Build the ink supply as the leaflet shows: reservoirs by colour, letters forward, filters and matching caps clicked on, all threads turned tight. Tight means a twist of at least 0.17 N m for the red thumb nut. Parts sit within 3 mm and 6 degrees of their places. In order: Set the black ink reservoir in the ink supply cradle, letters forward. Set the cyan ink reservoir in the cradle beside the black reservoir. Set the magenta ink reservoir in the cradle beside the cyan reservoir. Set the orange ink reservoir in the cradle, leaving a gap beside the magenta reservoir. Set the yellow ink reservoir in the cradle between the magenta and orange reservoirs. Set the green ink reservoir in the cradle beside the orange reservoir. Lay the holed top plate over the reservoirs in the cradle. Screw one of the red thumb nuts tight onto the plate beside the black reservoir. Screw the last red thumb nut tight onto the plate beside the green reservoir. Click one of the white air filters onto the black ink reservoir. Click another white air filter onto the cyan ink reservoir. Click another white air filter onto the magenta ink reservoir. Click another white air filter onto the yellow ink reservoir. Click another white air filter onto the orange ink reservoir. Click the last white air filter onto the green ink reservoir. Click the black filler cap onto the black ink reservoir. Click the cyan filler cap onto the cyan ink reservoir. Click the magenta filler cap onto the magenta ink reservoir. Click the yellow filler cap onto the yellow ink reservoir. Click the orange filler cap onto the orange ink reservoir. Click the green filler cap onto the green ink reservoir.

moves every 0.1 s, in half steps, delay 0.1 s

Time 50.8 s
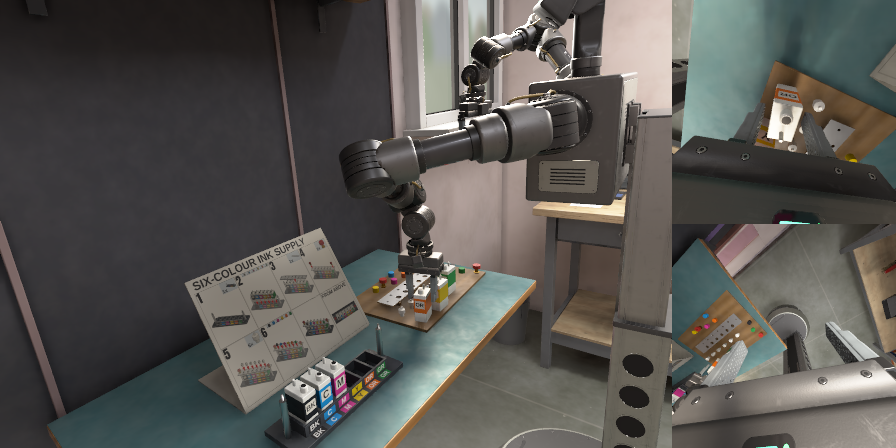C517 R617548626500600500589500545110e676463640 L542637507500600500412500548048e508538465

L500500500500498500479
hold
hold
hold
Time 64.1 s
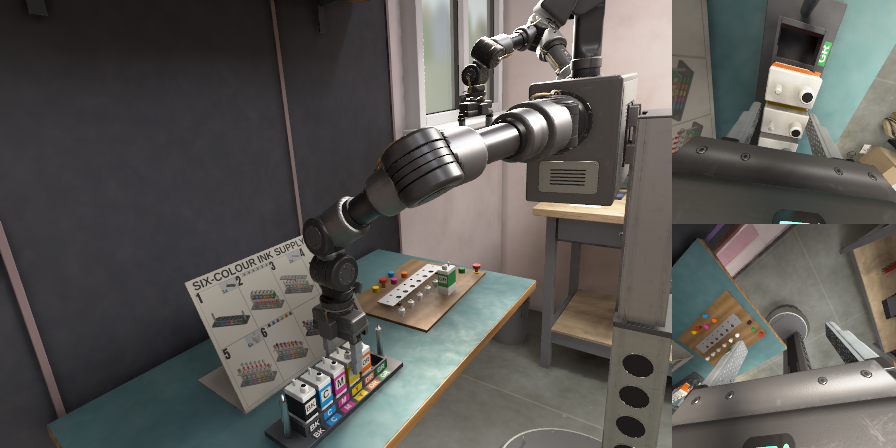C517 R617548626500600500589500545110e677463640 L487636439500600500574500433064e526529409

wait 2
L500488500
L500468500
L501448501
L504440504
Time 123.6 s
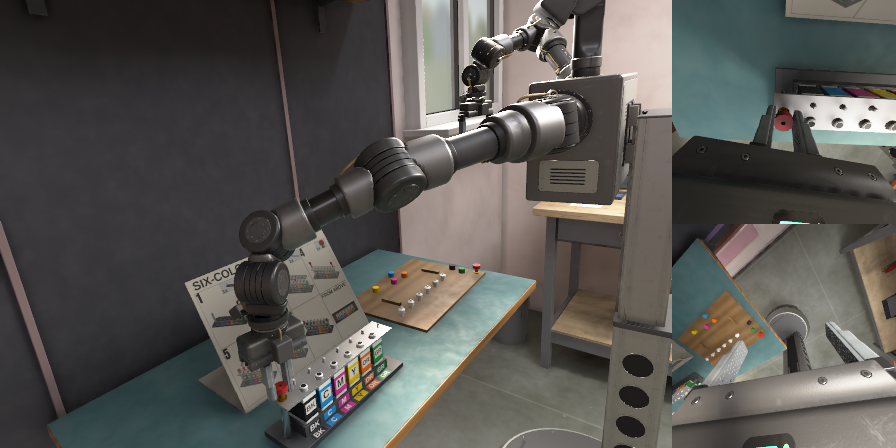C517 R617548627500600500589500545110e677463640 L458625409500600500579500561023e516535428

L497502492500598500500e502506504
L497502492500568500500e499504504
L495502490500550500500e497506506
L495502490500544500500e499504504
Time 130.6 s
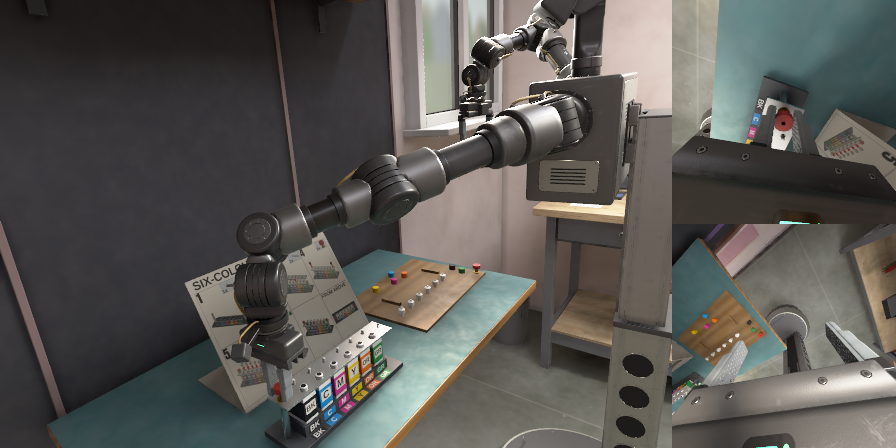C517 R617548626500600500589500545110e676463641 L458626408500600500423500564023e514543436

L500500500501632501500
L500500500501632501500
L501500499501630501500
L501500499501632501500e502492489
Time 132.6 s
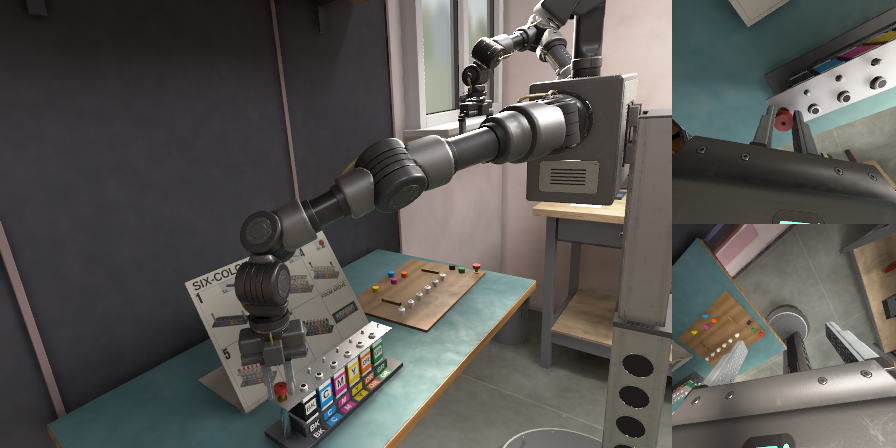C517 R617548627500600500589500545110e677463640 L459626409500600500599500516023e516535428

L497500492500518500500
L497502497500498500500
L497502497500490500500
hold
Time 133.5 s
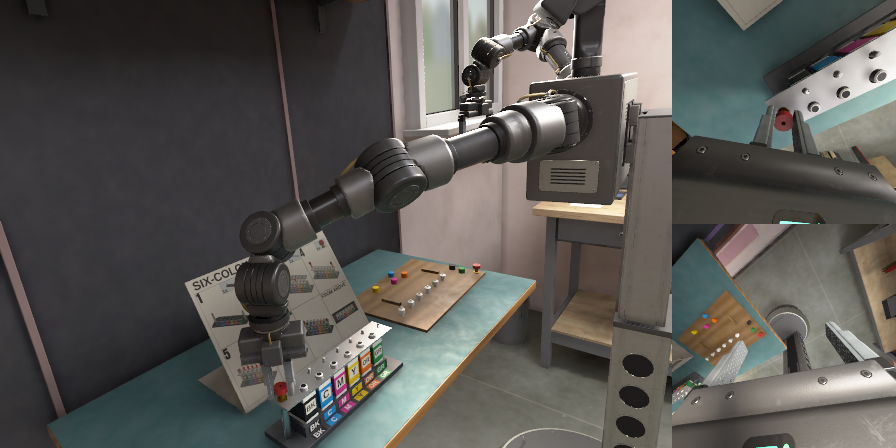C517 R617548627500600500589500545110e676463641 L459626409500600501600500507023e516535428

L498502490499536501500e500506500
L497502492499532501500e499506501
L497502492499528501500e499504501
L497502492499518501500e499504501
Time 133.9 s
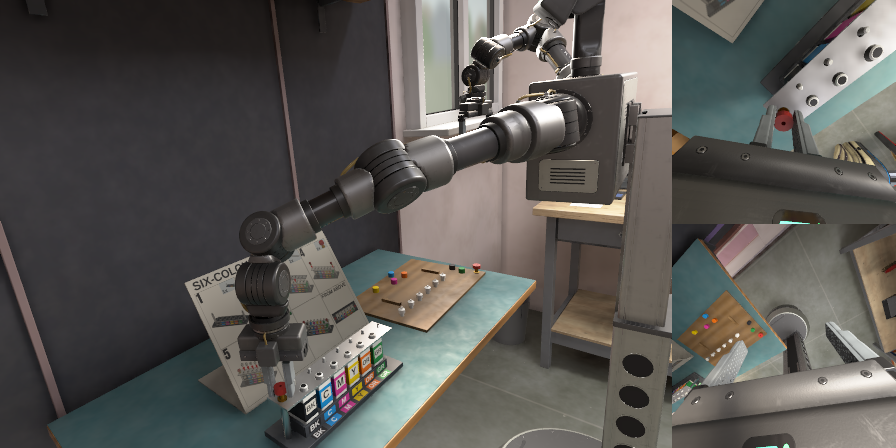C517 R617548627500600500589500545110e677463641 L459626409500600501599500483023e516536428

Le497502500
hold
hold
L499502499500500500500
hold
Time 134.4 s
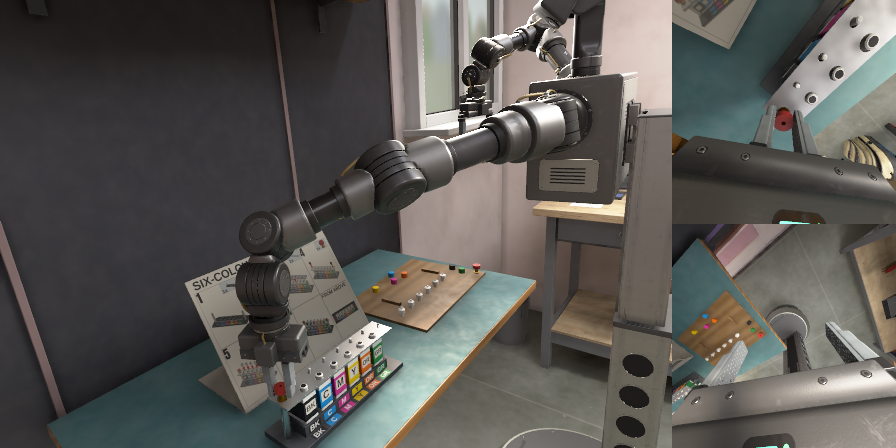C517 R617548627500600500589500545110e676463641 L459626409500600501597500475023e516536429

hold
hold
L498502496500500500511
L497502492
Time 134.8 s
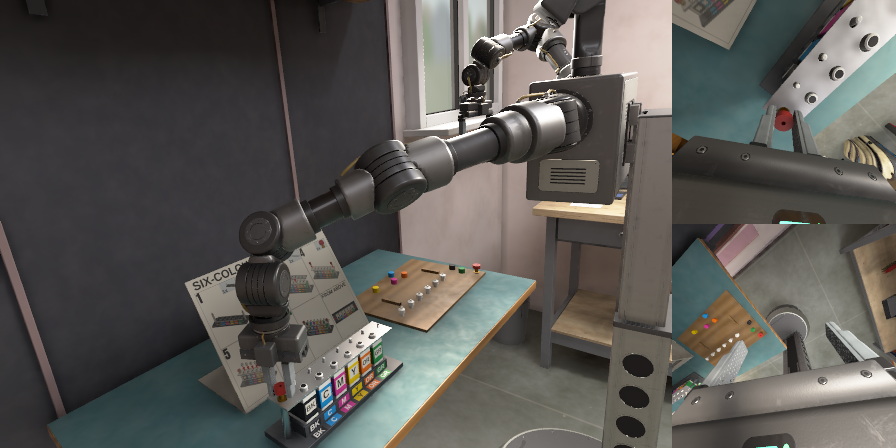C517 R617548626500600500589500545110e676463641 L459626409500600501597500475023e516536428

L497502492
L500500494
L501498499499500501500
hold
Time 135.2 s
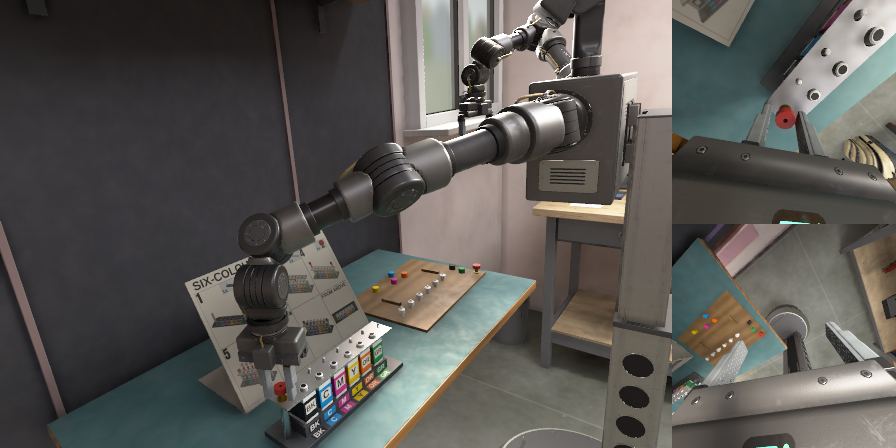C517 R617548626500600500589500545110e676463641 L458626408500600501597500475034e516537429

L500492500
L500478500
L503466506
L512462514500498500500
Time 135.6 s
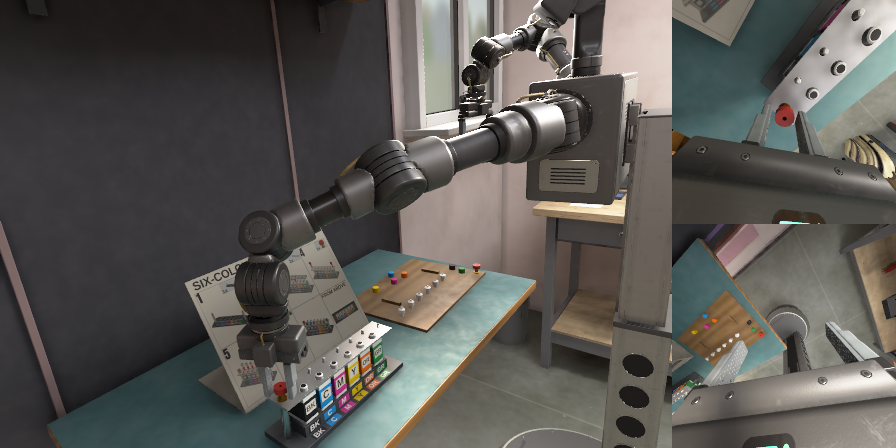C517 R617548626500600500589500545110e676463641 L459625408500600500597500475034e516535428

L525466529
L540472546
L554478565501498499503
L569484581
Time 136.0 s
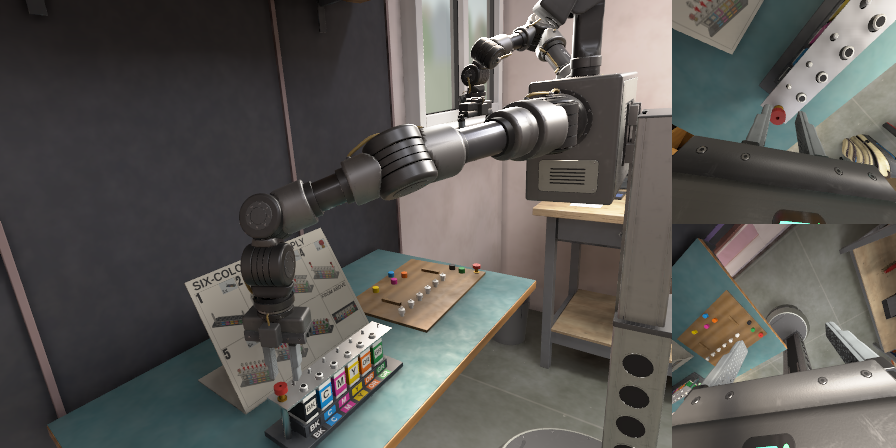C517 R617548626500600500589500545110e676463641 L463618413500600500597500476034e521527418

L581490598501496499504
L588494608500496500500
L592498612500494500500
L592500612501494499500
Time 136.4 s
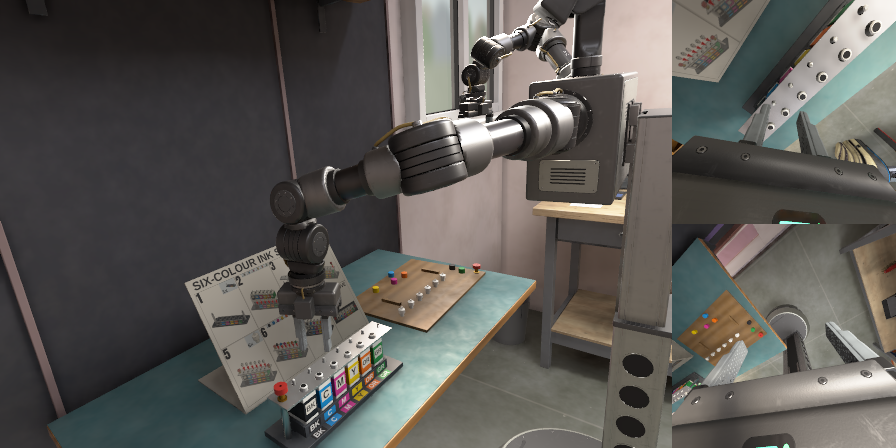C517 R617548626500600500589500545110e676463641 L477616430499600500598501478038e529525406

L594502613
L594502613501496496500e482494519
L594502613500494497500e471494533
L594502613500492497500e463492548
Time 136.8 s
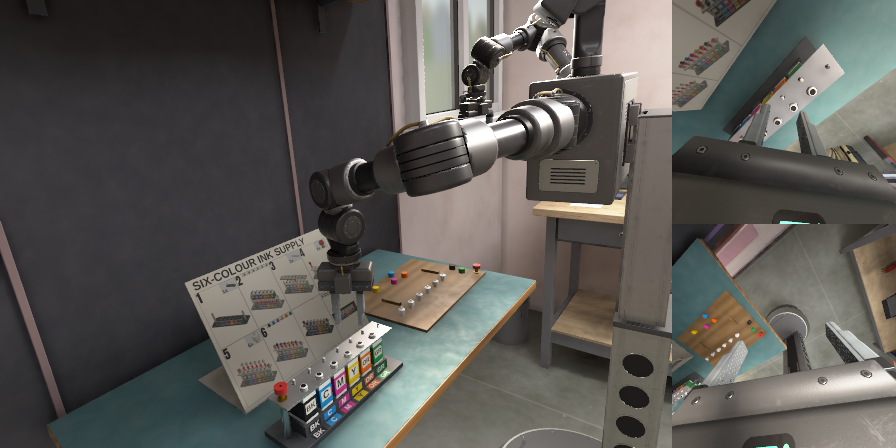C517 R617548626500600500589500545110e676463641 L494615451499600500598501481038e529526406

L592502612500494497500
L594502613501494496500
L595502612501494496500
L595504612501494499500e441496612
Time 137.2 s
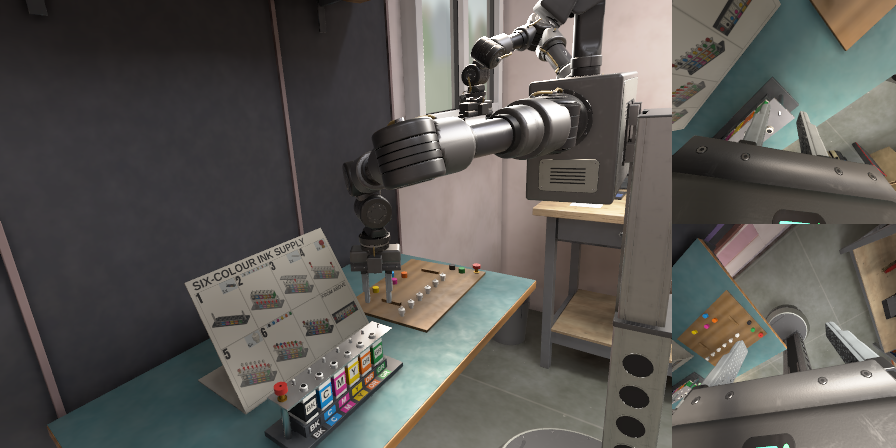C517 R617548626500600500589500545110e676463641 L512615472499600500599501486038e521525417

Re500502500 L592502612501494499500e443484633
L592502612500494497500e448484654
L592500612500492497500e460494665
L595500612500492497500e474496676
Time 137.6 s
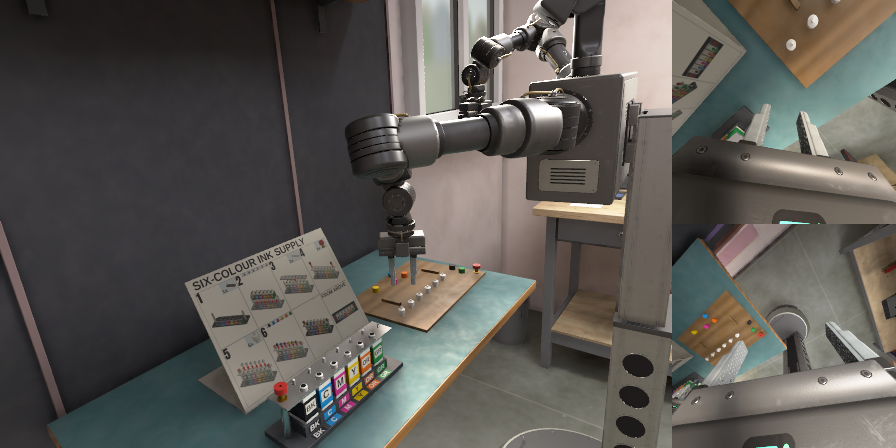C517 R617548626500600500589500545110e676463641 L527616490499600500599501489038e511523441

L592500609501492499500e491486687
L589498609500494500500e507484688
L592498609500494500500e524490685
L594500610501494499500e539500671
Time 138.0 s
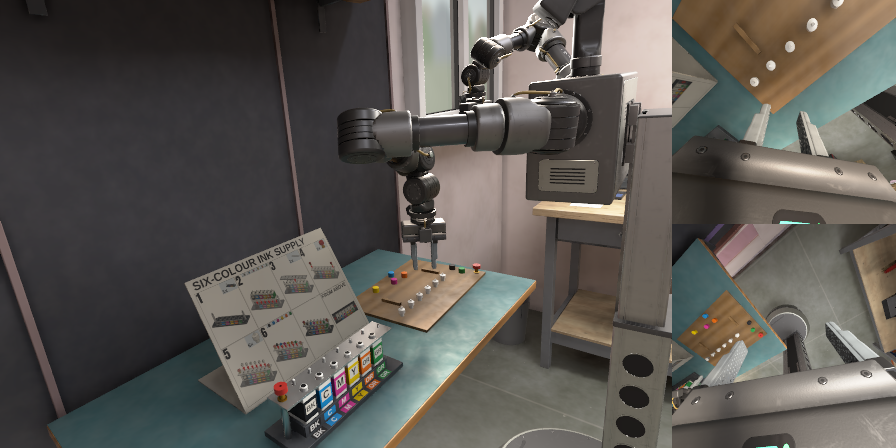C517 R617548626500600500589500545110e676463641 L547616514500600500600500494038e508521477

L592500612501494499500
L591500611500494500500
L591498611500494500500
L591502608500494500500
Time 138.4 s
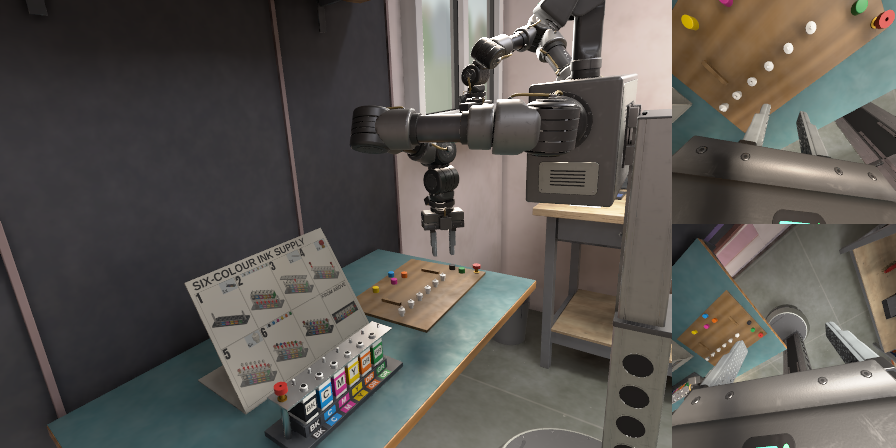C517 R617548626500600500589500545110e677464640 L563616533500600500600500498038e518521509

L589506609501494499500e585510614
L589518606501494499500e586516604
L586532604
L579558594500496500500
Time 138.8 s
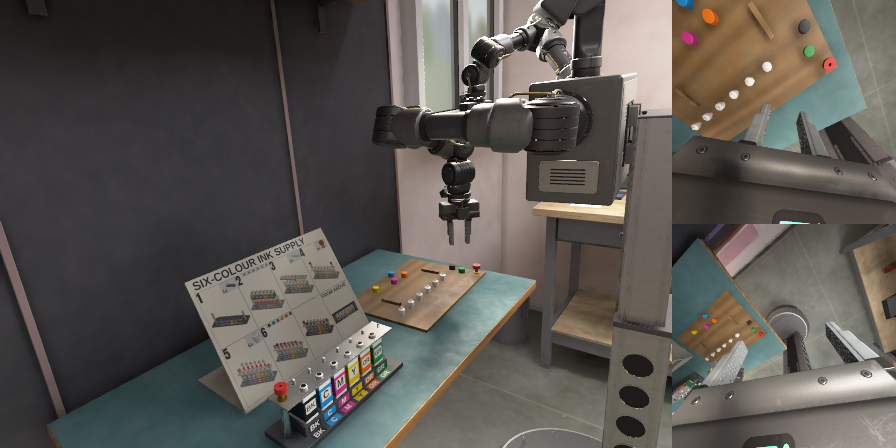C517 R617548626500600500589500545110e676463641 L583617556500600499600500503038e534523532

L563576579501496501500
L543588554503496500500e556582534
R499498499 L524584530
L507568513
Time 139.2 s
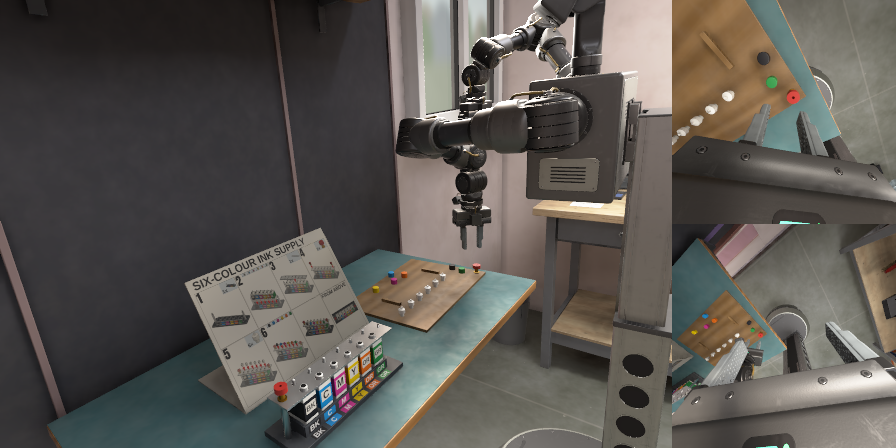C517 R617548627500600500589500545110e676463641 L596630572500600499600500505038e550534544

L500544503
L497524500
L500508500
hold
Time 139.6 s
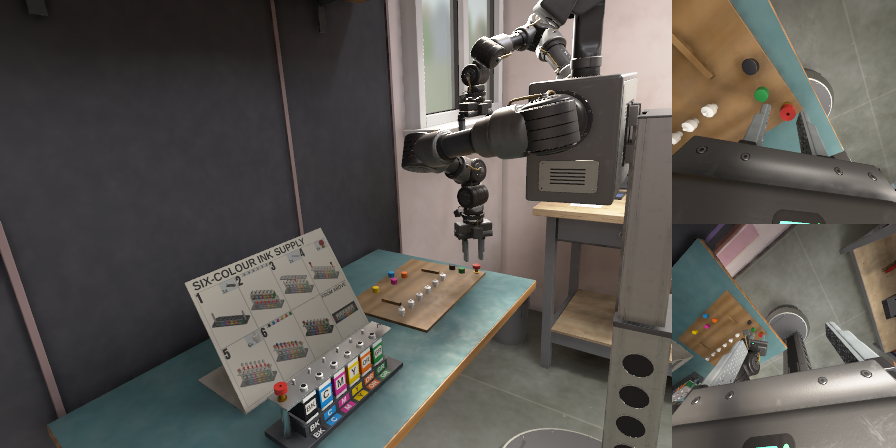C517 R617548626500600500589500545110e676463641 L598640574500600500600500506038e552543545

hold
L507514493
L514528488499500501500
L514540488
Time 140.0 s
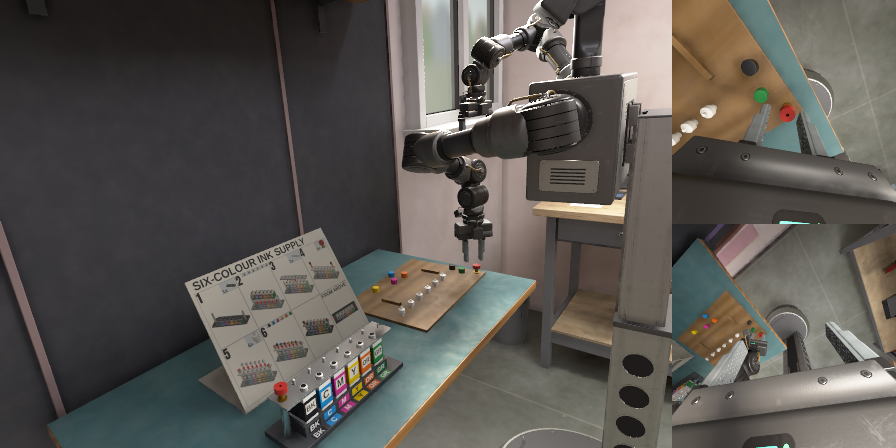C517 R617548626500600500589500545110e676463641 L598641574500600500600500506038e552544544

L507536496500500500496e508534494
L501524499e500526492
L499510499e500516494
hold
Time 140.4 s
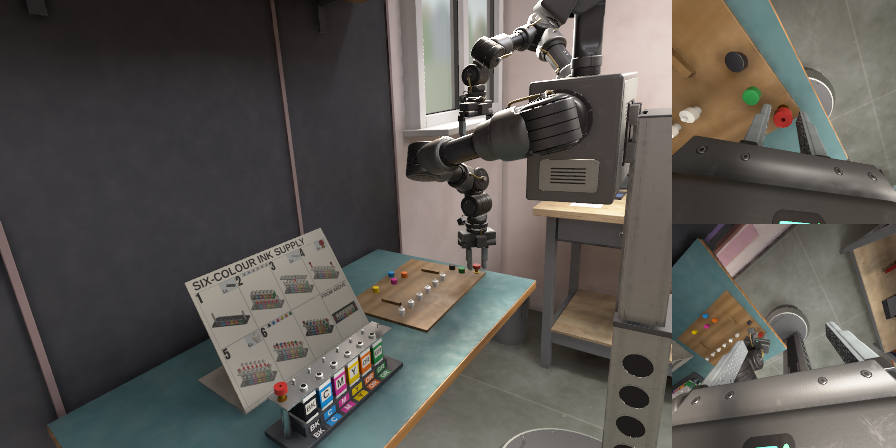C517 R617548626500600500589500545110e676463641 L600647572500600500600500506034e554550544

L499500499500500500480
hold
hold
hold
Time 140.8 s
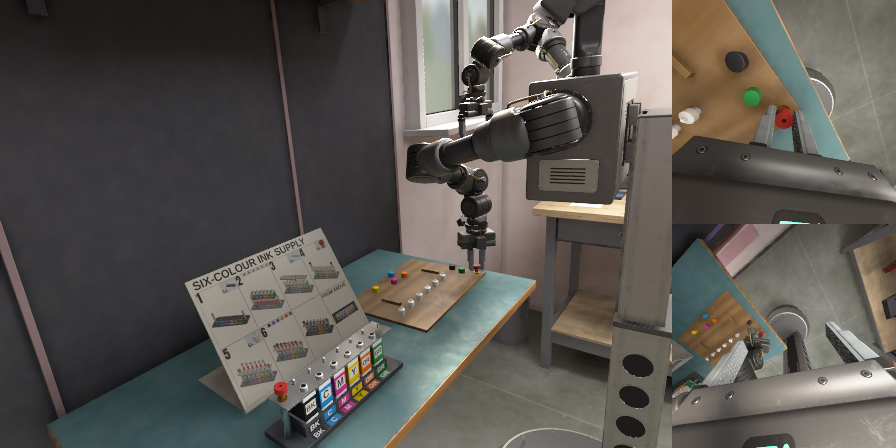C517 R617548626500600500589500545110e676463641 L600647572500600500600500506023e554550544

L500496500
L500476500
L499450499
L494416492
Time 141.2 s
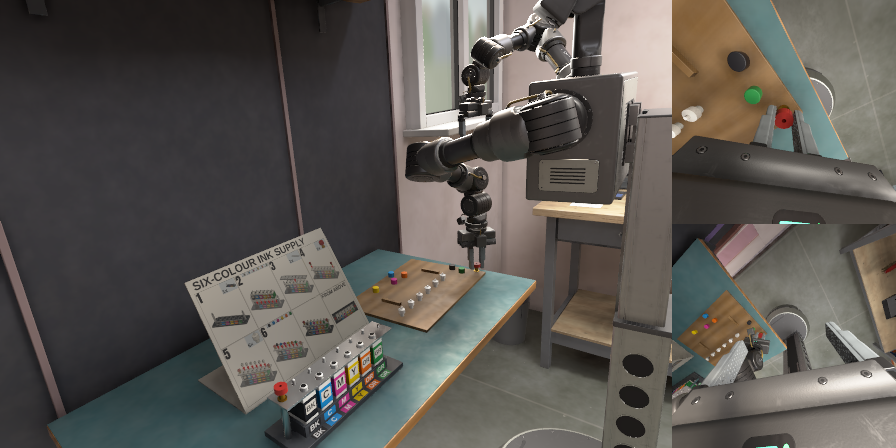C517 R617548626500600500589500545110e676463641 L599645572500600500600500506023e554549544

L485392481e470418499
L469382463e459386491
L453388442e444384475
L436410423e432390450
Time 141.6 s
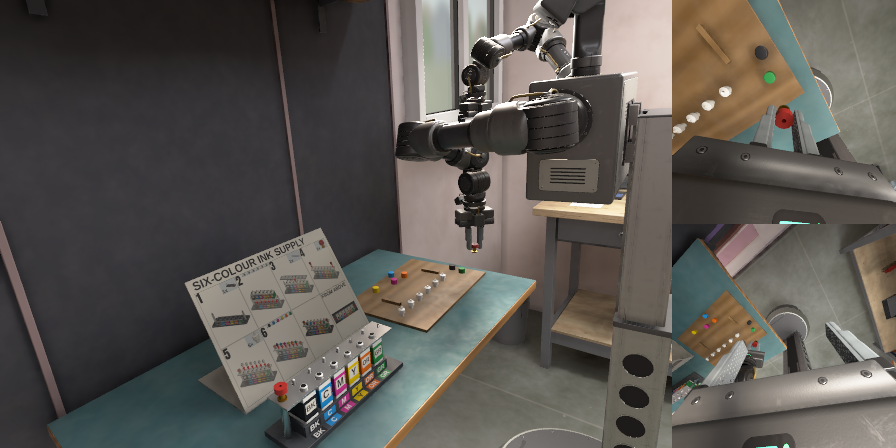C517 R617548626500600500589500545110e676463641 L596625568500600500600500505023e548535543

L424432406e423410430
L413458394e417436413
L412478389
L409492389
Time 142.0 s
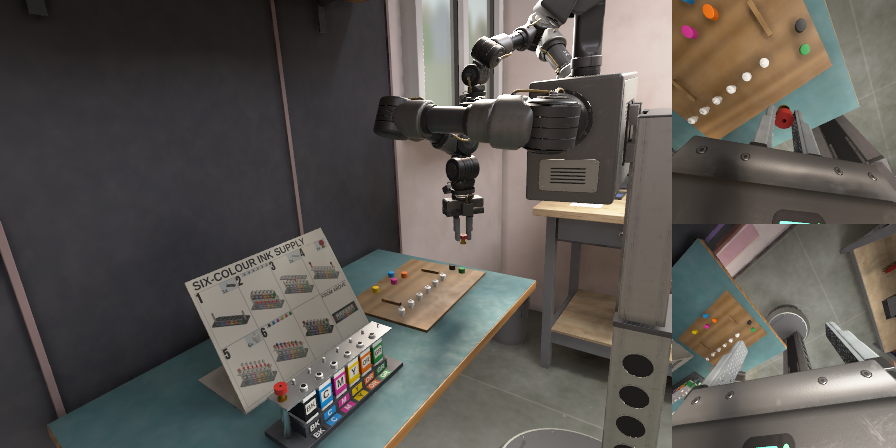C517 R617548626500600500589500545110e676463641 L581613550500600500600500505023e534517531

L411496391
L409498389499498501500
L411500391499492501500
L409500389499474501500e446494342
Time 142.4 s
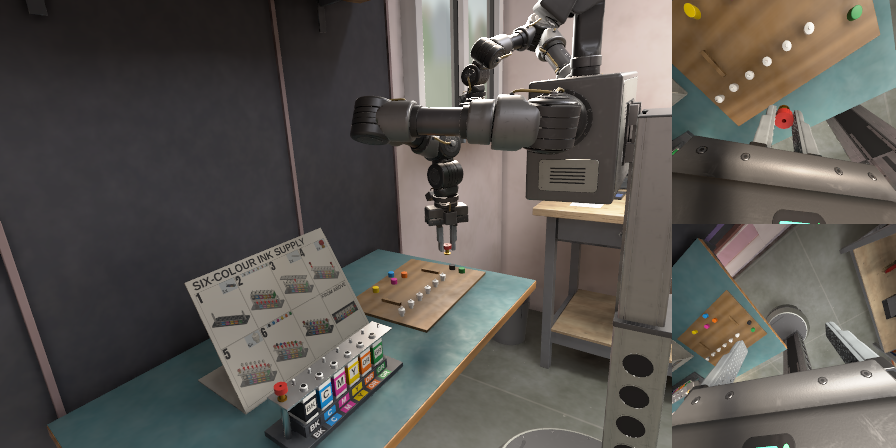C517 R617548626500600500589500545110e676463641 L563612529500600500600500506023e517516507

L411500391500452500500e460490330
L410500388500434500500e475494320
L411498391500424500500e489502308
L412500389499418501500e507514312
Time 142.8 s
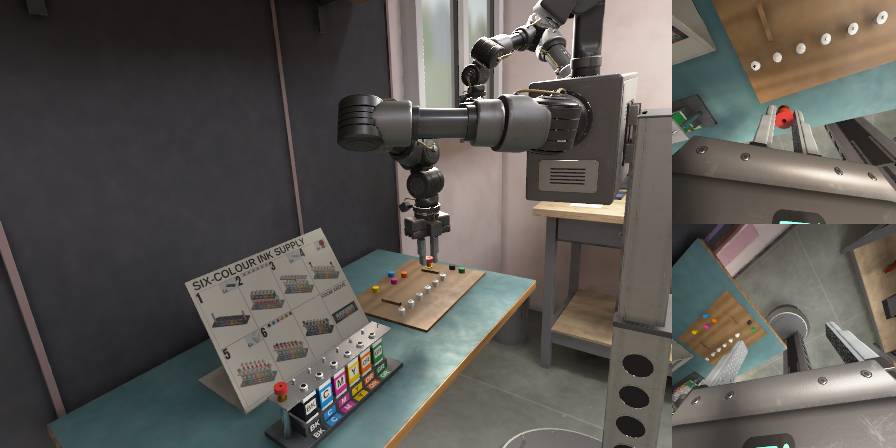C517 R617548626500600500589500545110e676463641 L546612508500600500592500539023e508515474

L411500391499412501500e524512320
L411500391499410501500e539512328
L408498391500410500500e552510340
L411502391500416500500e558516360
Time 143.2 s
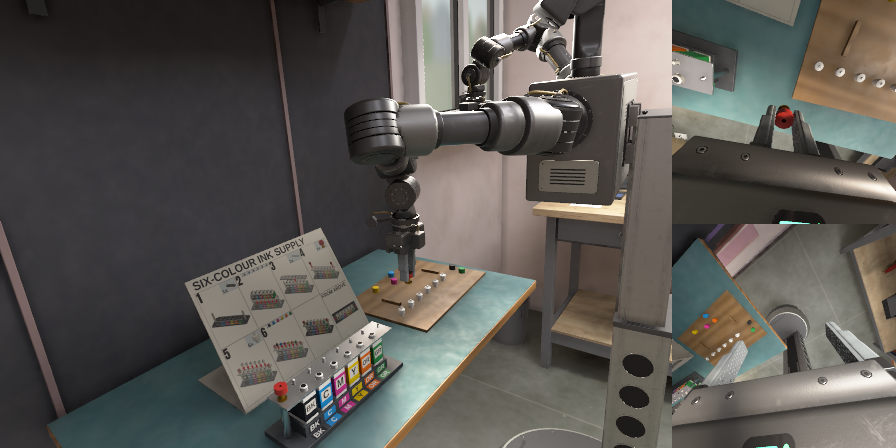C517 R617548626500600500589500545110e677463641 L530612490500600500562500579023e512517439

L413508394499422501500e556516385
L422512405499436501500
L436516423499452501500
L456522448499468501500
